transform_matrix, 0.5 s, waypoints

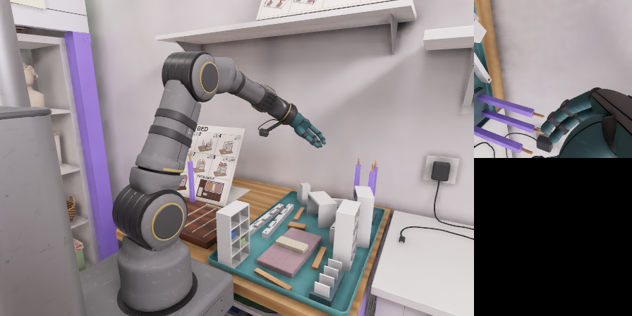R 586 -135 254, -2 -74 -67, 100 -2 -1, 25, tips 12 20 104, 20 58 105, 5 58 106. Base. Camera -252 -389 438, 81 53 -26, 54 -84 -2
matrix: 0.009 1.000 -0.019 0.586 0.669 -0.020 -0.743 -0.135 -0.743 -0.006 -0.669 0.254; gripper: 0.025; thumb: 0.012 0.020 0.104; index: 0.020 0.058 0.105; middle: 0.005 0.058 0.106
base: 0.000 0.000 0.000

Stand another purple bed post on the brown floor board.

matrix: 0.006 1.000 -0.006 0.654 0.669 -0.009 -0.743 -0.253 -0.743 0.000 -0.669 0.158
